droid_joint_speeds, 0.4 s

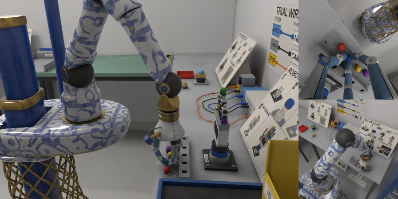R joints 42 29 12 123 -12 29 -129, 385 -200 824, 0 0 -100, -32 95 -1, 11, tips 0 -13 146, 12 7 146, -12 7 146. Torso joints 500. Base. Camera 378 -903 1311, -7 93 -37, 100 6 -4

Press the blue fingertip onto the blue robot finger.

[0.09, -0.43, 0.10, -0.11, 0.20, 0.53, 0.02, 1.00, 0.000, 0.000, 0.000, 0.000, 0.000, 0.000, 0.000, 0.000, 0.000, 0.000, 0.000, 0.000, 0.000]
